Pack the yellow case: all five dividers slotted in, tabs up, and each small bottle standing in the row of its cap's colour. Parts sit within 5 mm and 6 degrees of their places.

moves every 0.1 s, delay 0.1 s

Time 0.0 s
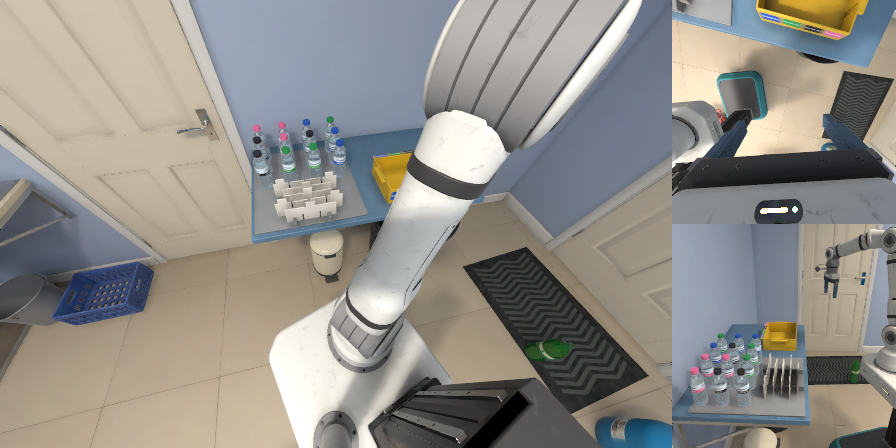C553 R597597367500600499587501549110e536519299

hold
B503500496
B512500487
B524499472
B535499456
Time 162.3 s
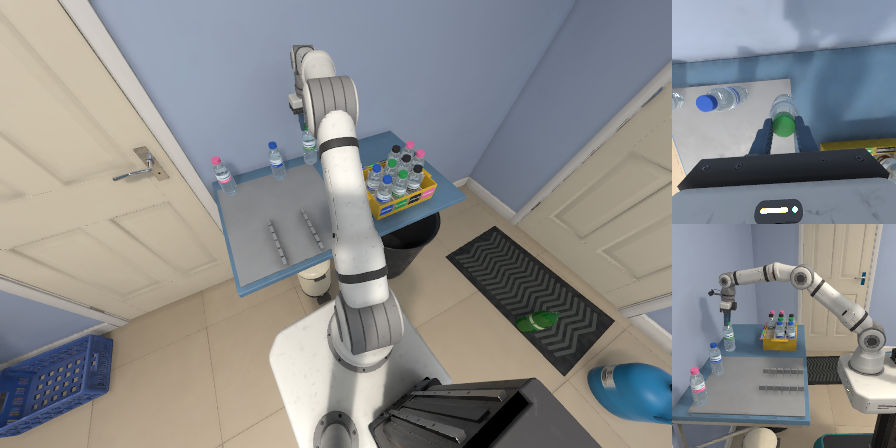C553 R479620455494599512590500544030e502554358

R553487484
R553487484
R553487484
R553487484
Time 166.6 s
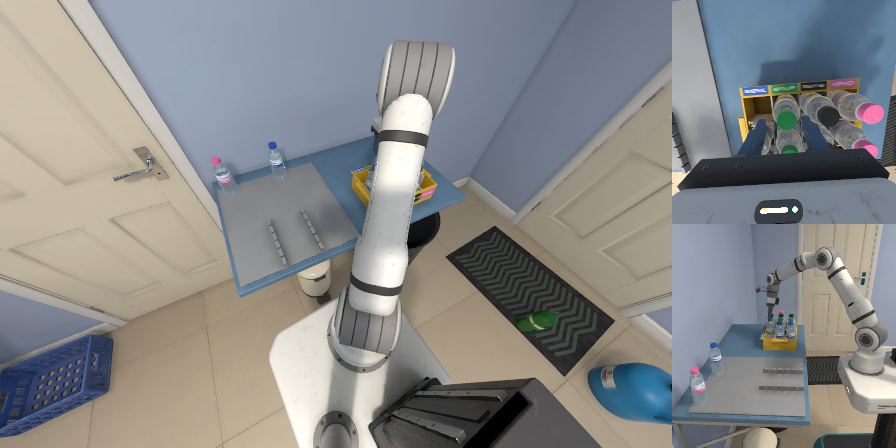C553 R546629435494599512590500544050e532537343

R449494506
R443496507499500500500
R441496507499500500500
R442497507499500500500
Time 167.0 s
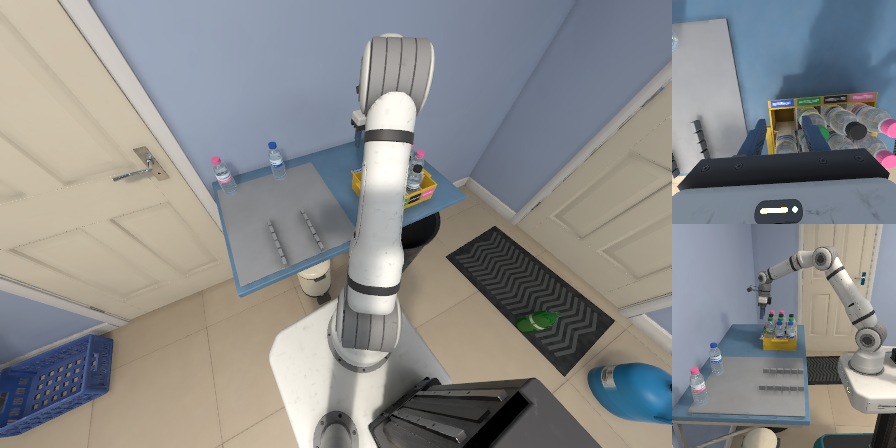C553 R527625438495599511590500544050e524537343

R442497506499500500500
R442497507499500500500
R441497507
R441497507499499500500
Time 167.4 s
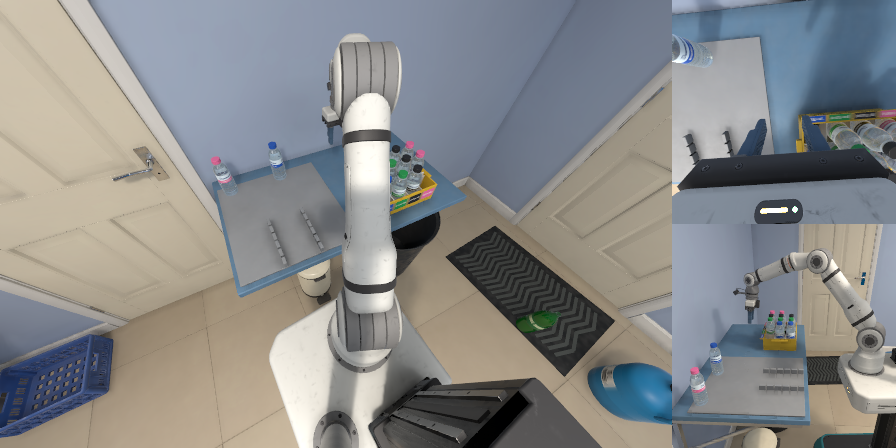C553 R503624440496599509590500544050e514539346

R442497506
R442497507499500500500
R442497507
R442497507499500500500
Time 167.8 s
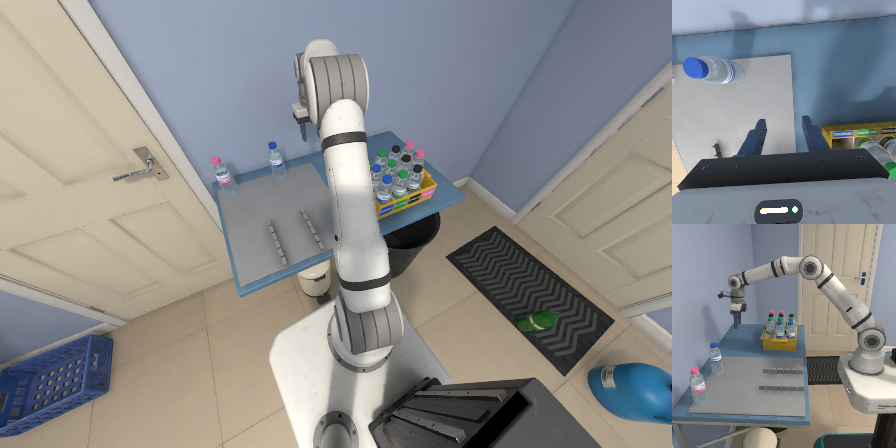C553 R478623443496600508590500544050e503544350

R442496506
R443497507499500500500
R445498506
R457504505
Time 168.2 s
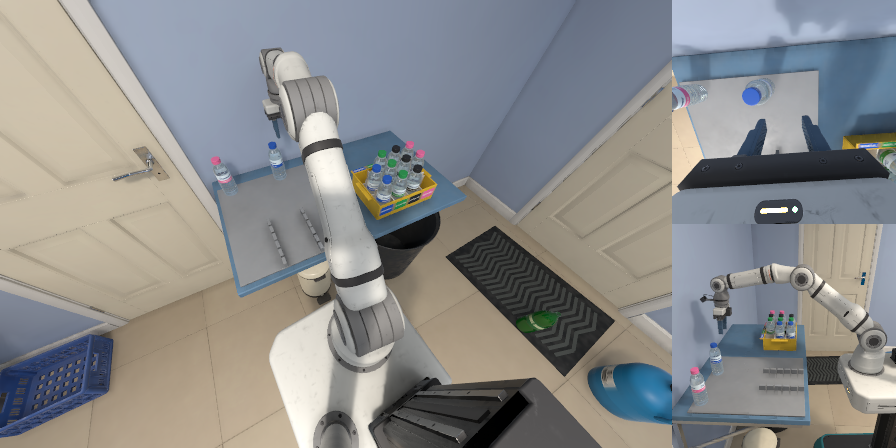C553 R454621446497600507590500544050e491555356

R472508503
R487511502
R495511501
R499507500
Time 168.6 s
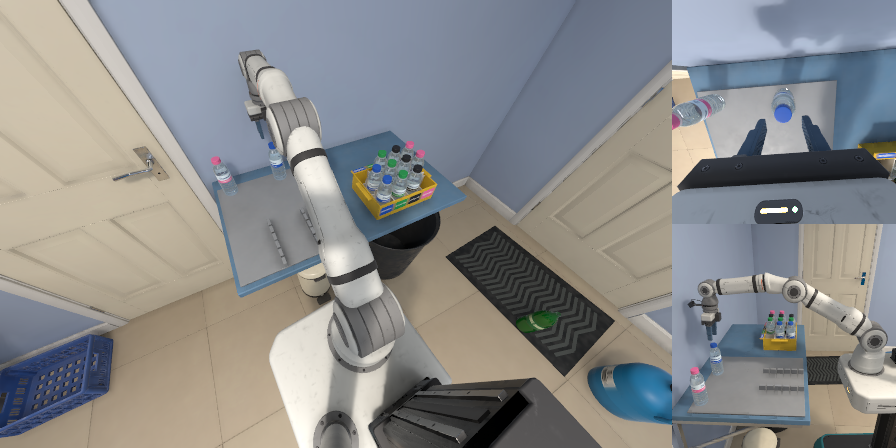C553 R441625448497600506590500544050e483565360

hold
hold
hold
hold
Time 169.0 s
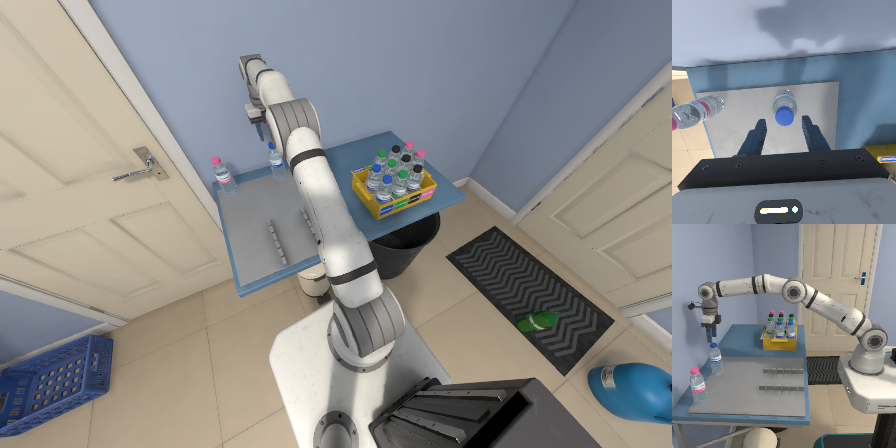C553 R441626448497600506590500544050e483565360

R501510499
R502521499
R501525499
R500521500
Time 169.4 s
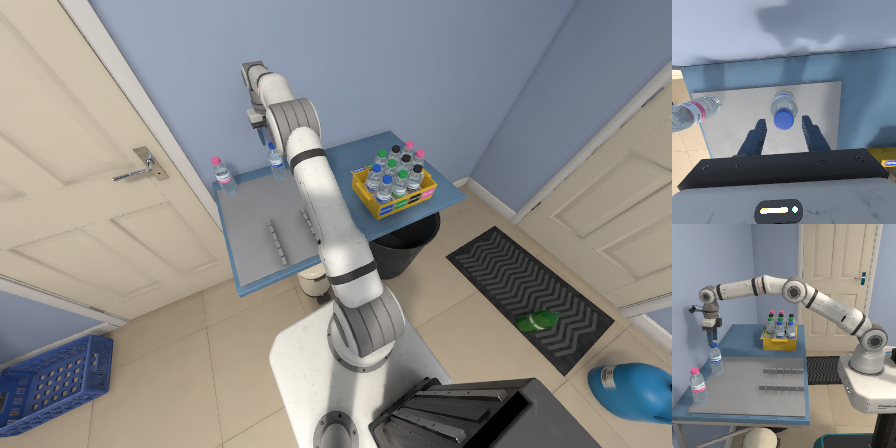C553 R441632447497600506590500544050e483564360

R500512500
hold
hold
R500499499500500500468
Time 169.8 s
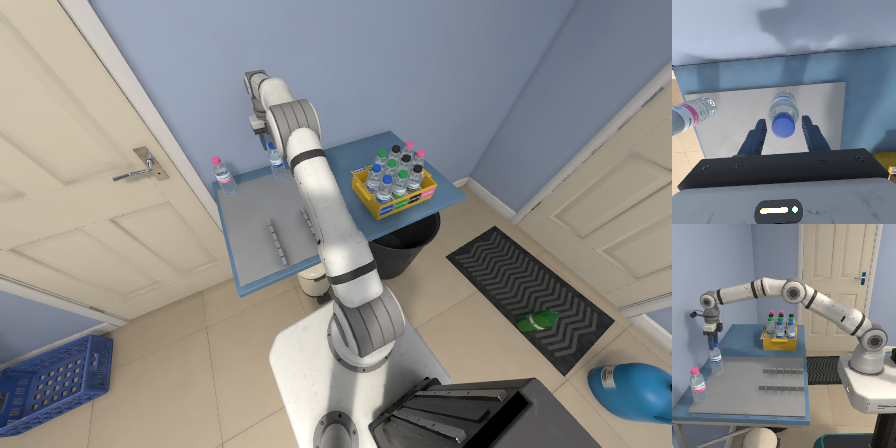C553 R441636447497600506590500544050e483565360

hold
hold
hold
hold
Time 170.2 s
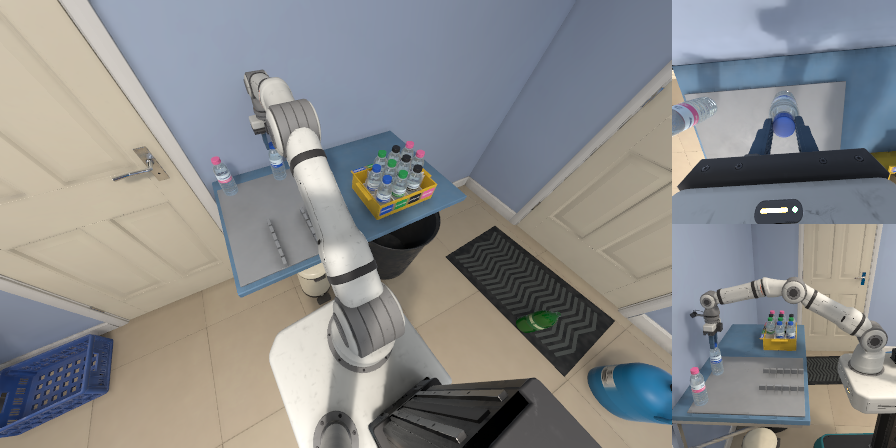C553 R441636447497600506590500544030e483565360

hold
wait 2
R500487500
R501475500
R506466499
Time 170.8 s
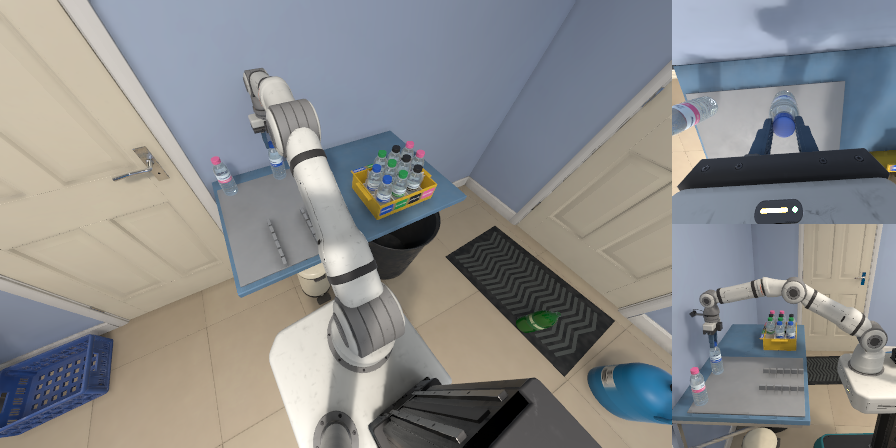C553 R441633447497600506590500544030e483565360

R515467496
R528474494
R540482491
R549487489
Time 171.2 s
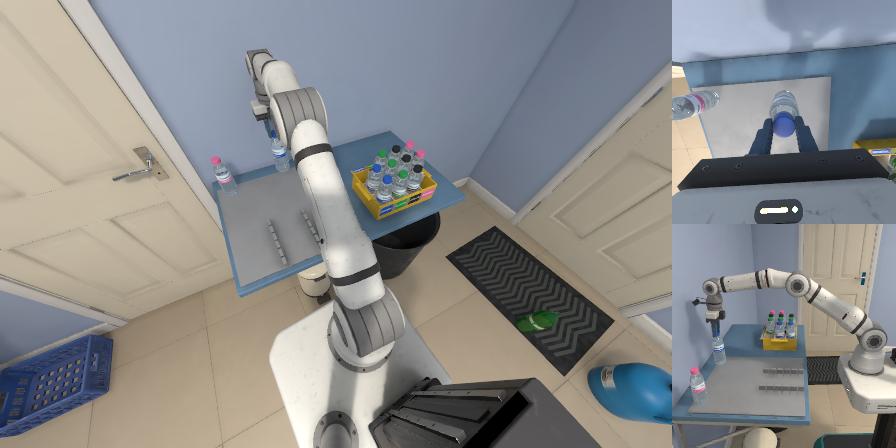C553 R449622446497600506590500544030e487559357

R552488488
R553489488
R554488488
R554488488
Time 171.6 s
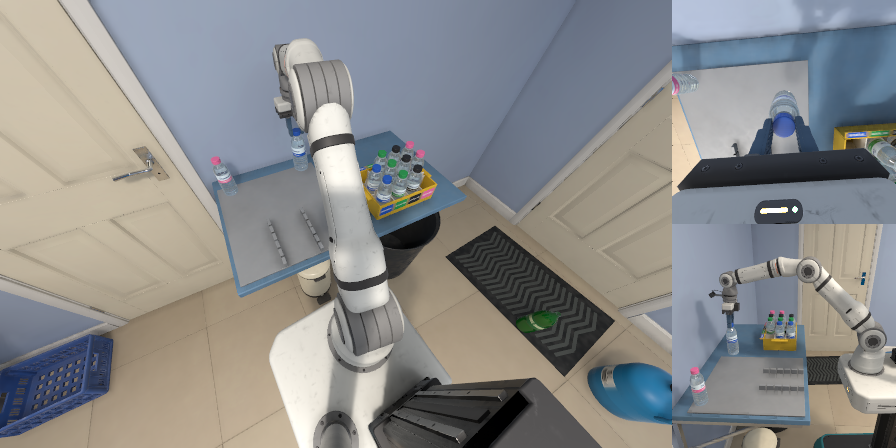C553 R471618441497600506590500544030e498546350

R553488488
R553489488
R553489489
R553488489
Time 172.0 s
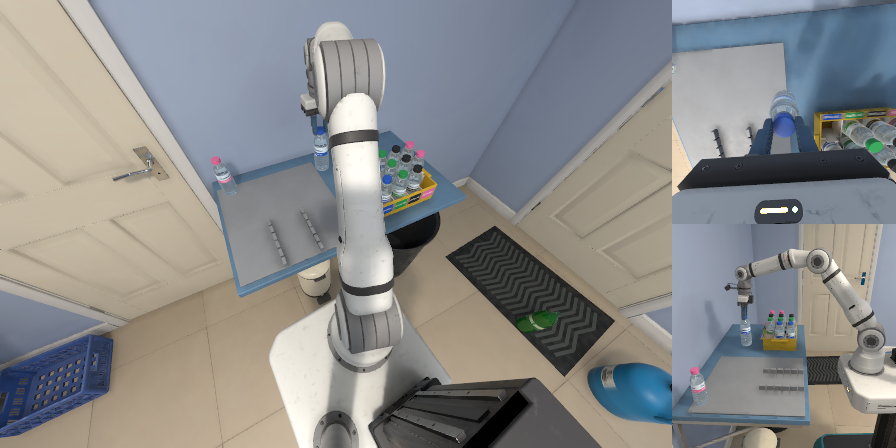C553 R493613436497600506590500544030e509537343

R552488488
R552489488
R552489489
R551489489
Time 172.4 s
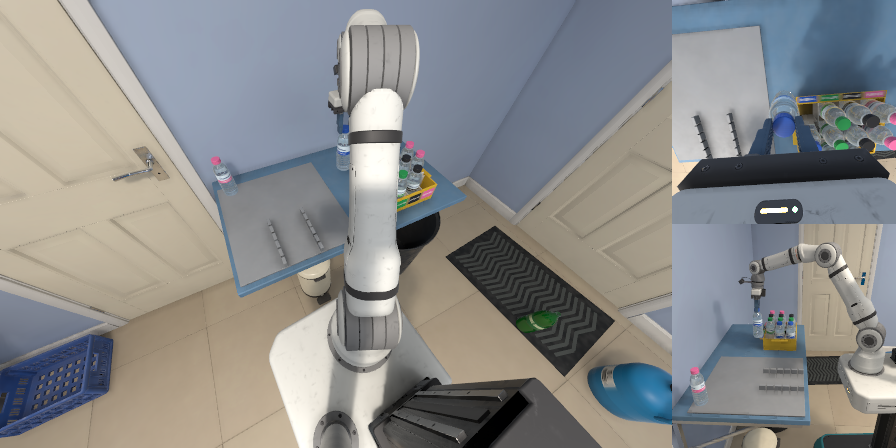C553 R514609432496600506590501544030e518532337

R548491489
R536497492
R522505495
R509510498
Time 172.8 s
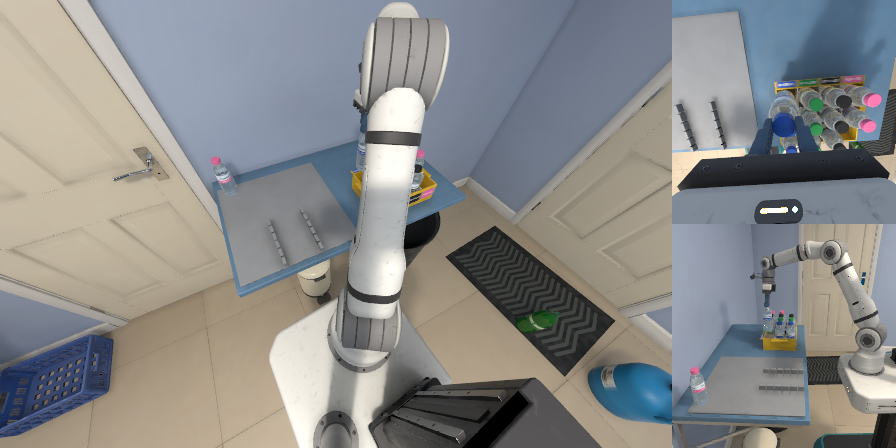C553 R532607428496600506590501544030e524530333

R503510499
R501505500501500500500
R500501500
hold
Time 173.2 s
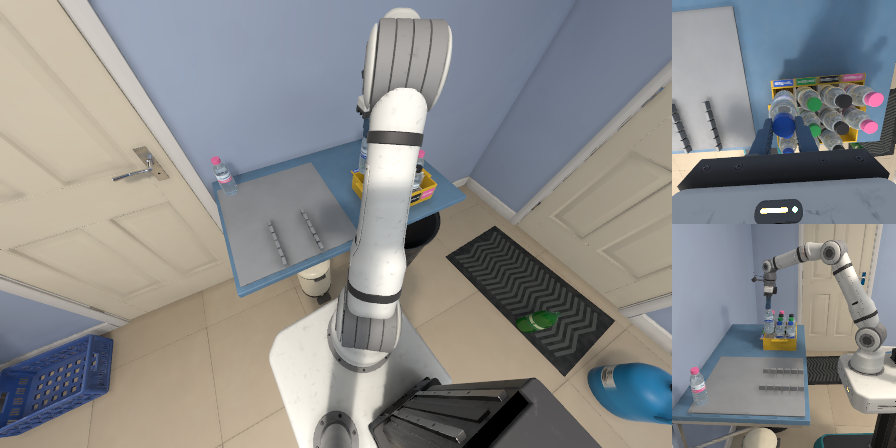C553 R533611428496600507590500544030e525530333

hold
hold
R500505499499500500500
R500512499
R500518500
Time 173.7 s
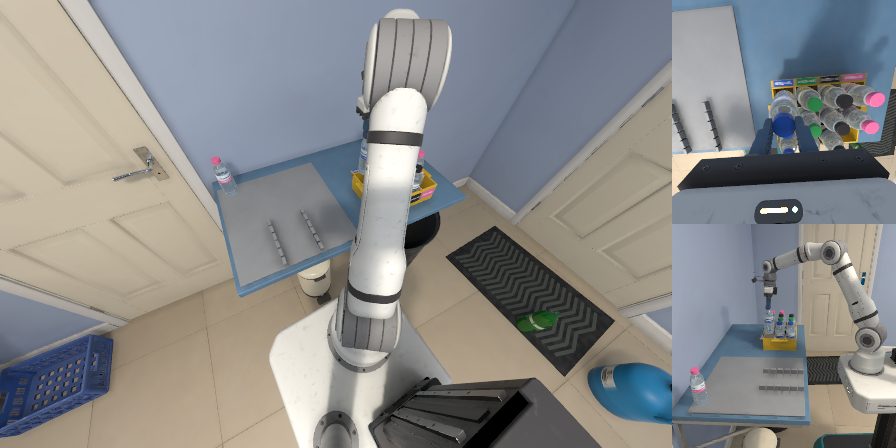C553 R533612428496600506590501544030e525530334

R500519500
R500519500
R500521499
R500526499
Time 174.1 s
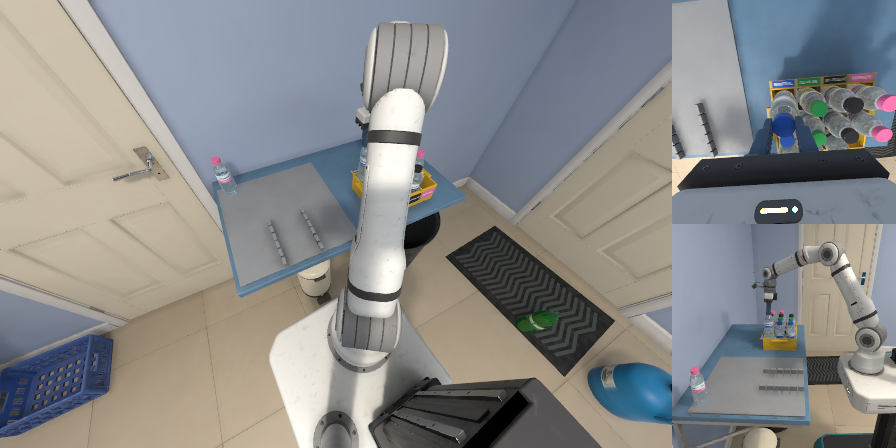C553 R533621428496600506590501544030e526532336

R500530499
R500527500
R500522500
R500515500
